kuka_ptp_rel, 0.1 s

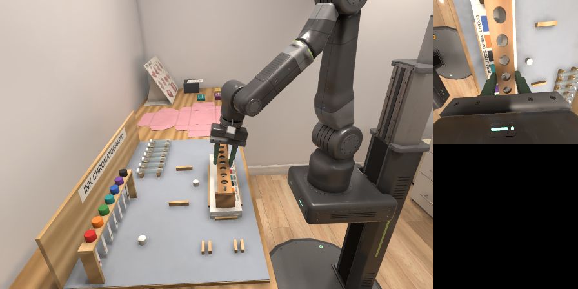R joints -19 17 110 -5 43 -67, 446 51 102, 19 0 -98, 98 -1 19, 40. Torso joints 426. Base. Camera 479 782 539, -2 -89 -46, -100 3 -3

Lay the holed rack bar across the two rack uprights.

GRIP(49.7)
